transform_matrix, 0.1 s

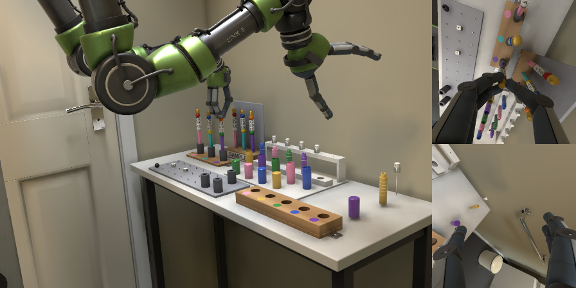R 578 -349 300, 78 -24 -58, 47 -39 79, 126, tips 0 -75 146, 12 74 147, -12 74 147. L 656 224 168, 0 0 -100, 98 21 0, 1, tips 0 10 145, 12 -8 147, -12 -8 146. Base. Camera -174 -952 416, 55 80 -24, 81 -58 -7
right matrix: 0.411 0.467 0.783 0.578 0.890 -0.390 -0.235 -0.349 0.195 0.794 -0.576 0.300; gripper: 0.126; thumb: 0.000 -0.075 0.146; index: 0.012 0.074 0.147; middle: -0.012 0.074 0.147
left matrix: -0.207 0.978 0.002 0.656 0.978 0.207 -0.004 0.224 -0.004 0.001 -1.000 0.168; gripper: 0.001; thumb: 0.000 0.010 0.145; index: 0.012 -0.008 0.147; middle: -0.012 -0.008 0.146
base: 0.000 0.000 0.000

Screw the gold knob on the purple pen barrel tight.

right matrix: 0.412 0.467 0.783 0.578 0.890 -0.390 -0.235 -0.348 0.195 0.794 -0.576 0.300
left matrix: -0.291 0.957 0.001 0.656 0.957 0.291 -0.004 0.224 -0.004 0.000 -1.000 0.168; gripper: 0.000; thumb: 0.000 0.006 0.143; index: 0.012 -0.004 0.145; middle: -0.012 -0.006 0.145
